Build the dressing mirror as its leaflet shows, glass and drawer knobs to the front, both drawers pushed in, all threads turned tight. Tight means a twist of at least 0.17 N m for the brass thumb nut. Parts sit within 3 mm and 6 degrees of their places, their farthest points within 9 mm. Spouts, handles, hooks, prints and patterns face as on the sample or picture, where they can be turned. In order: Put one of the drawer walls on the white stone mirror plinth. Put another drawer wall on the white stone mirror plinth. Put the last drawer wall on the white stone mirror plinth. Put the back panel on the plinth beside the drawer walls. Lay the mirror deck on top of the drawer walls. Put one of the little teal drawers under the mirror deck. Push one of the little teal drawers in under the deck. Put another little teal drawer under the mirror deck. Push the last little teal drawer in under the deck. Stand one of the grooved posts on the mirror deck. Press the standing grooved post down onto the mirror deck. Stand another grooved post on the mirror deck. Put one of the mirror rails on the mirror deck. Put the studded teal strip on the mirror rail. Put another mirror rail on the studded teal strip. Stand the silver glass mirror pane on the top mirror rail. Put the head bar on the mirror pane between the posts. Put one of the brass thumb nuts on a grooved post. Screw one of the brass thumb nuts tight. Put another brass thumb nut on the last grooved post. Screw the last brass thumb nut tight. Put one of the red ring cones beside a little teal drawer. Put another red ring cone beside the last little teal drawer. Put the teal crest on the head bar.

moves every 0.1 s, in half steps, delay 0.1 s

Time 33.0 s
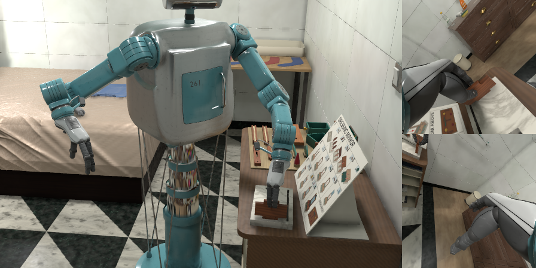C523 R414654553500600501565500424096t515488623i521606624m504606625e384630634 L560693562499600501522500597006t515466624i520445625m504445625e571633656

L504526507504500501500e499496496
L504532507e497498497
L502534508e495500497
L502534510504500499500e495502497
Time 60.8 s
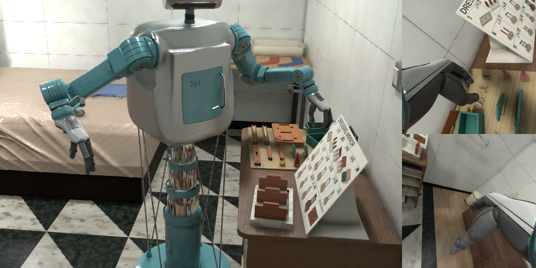C523 R414654553500600501565500424096t515488623i521606624m504606625e384631634 L630676694500600500424500565028t515475624i522432625m504432625e562638760

L568512590500468500500
L569512592500468500500
L569514592502468498500
L567516590502468498500
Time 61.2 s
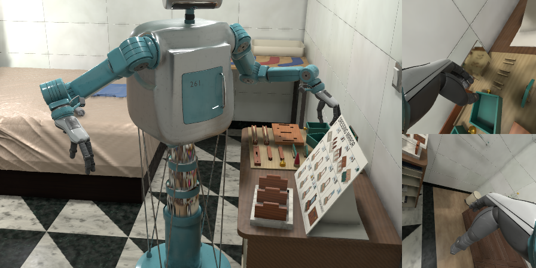C523 R414654553500600501565500424096t515488623i521606624m504606625e384631634 L642678711499600500412499548028t515475624i522432625m504432625e561638761

L567516590502468500500
L568516590500468500500
L568520588500468498500
L565522584502470498500
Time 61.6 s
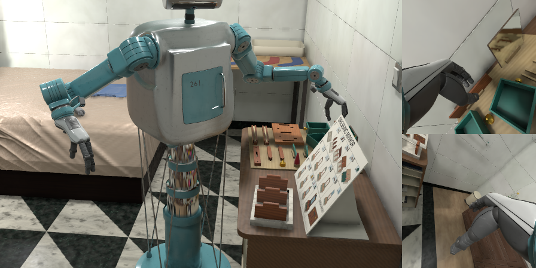C523 R414654553500600501565501424096t515488623i521606624m504606625e384631634 L658682733499600499403500523028t515475624i522432625m504432625e566637759

L552524571502474500500
L538526553502480500500
L522526528502488498500
L508526509
